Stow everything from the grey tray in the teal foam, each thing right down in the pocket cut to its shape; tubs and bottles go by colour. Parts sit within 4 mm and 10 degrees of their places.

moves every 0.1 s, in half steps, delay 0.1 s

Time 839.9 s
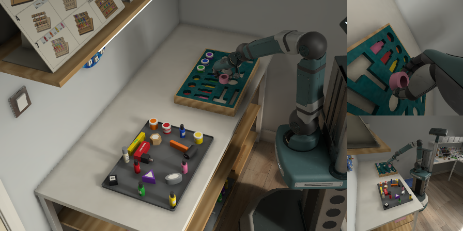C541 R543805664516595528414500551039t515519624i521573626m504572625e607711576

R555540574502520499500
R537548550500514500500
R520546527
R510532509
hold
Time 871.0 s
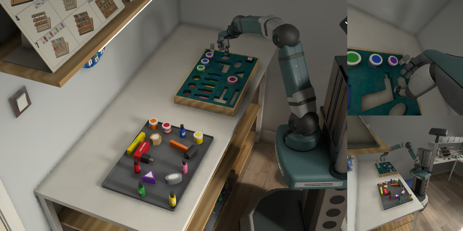C541 R546803709498600500463499593032t515523624i521570625m504570625e595721607

R517494464
R507482485
R502472495
R500478500
hold
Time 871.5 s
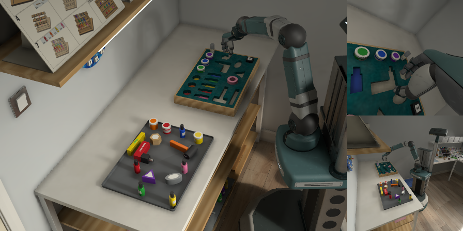C541 R549799704498600499463500593032t515523624i521570625m504570625e597719602

hold
hold
R500498500 B496500496
B483500483
B468501467
R507498502501502502500 B458502455
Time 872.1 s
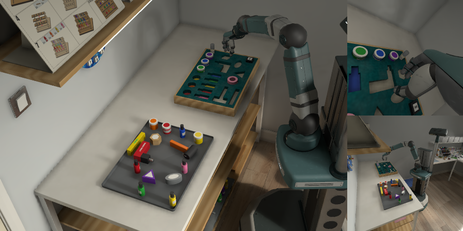C541 R555799706499600499465500594032t515523624i521570625m504570625e605719603

R504500501 B460502457
B471501471
B488500487
R494500500 B498500491
B502500483
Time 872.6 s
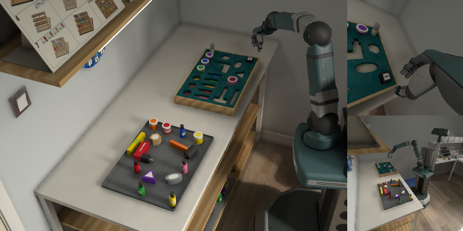C541 R586798712497600500476500597032t515523624i521570625m504570625e620719604

R503500501 B501500469
B500500456
R500500500 B499500445
R502500499 B500500435
B500500428
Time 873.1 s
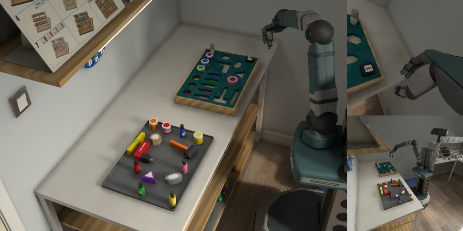C541 R607798719498600500490500599032t515523624i521570625m504570625e626719608

R500500500 B500500423
B500500420
B500500418
R500500500 B500500419
B500500422
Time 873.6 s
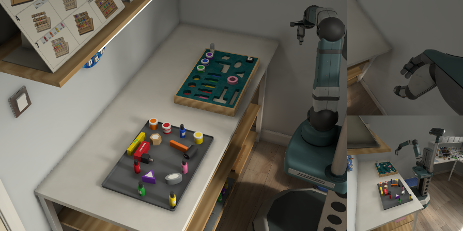C541 R650798723498600501518500598032t515523624i521570625m504570625e638719611

B500500427
B500500434
B500500442
R500500500 B500500452
B500500463
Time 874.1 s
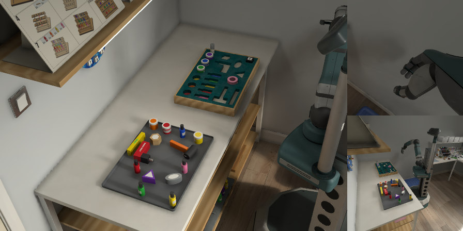C541 R687798717498600501541500591032t515523624i521570625m504570625e648719612

B499500475
R498500501 B499500488
hold
R498500501
hold
